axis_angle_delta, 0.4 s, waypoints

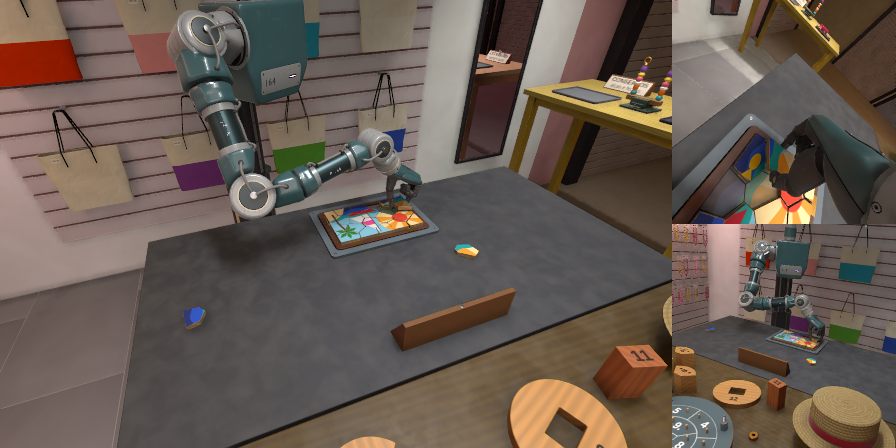R 397 165 41, -1 0 -100, 44 90 -1, 22, tips 15 20 124, 15 70 126, 6 44 65, -10 41 58, -22 41 52. Base. Camera 806 -601 562, -53 62 -58, 77 64 -3

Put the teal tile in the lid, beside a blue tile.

position: 0.0 0.2 -0.1; rotation: 0.10 -0.99 0.05 10.7; gripper: 0.7; thumb: 0.1 0.7 -0.2; index: 0.1 -0.7 -0.2; middle: 0.0 0.0 0.0; ring: 0.0 0.0 0.0; little: 0.0 0.0 0.0
base: -0.1 0.0 0.0
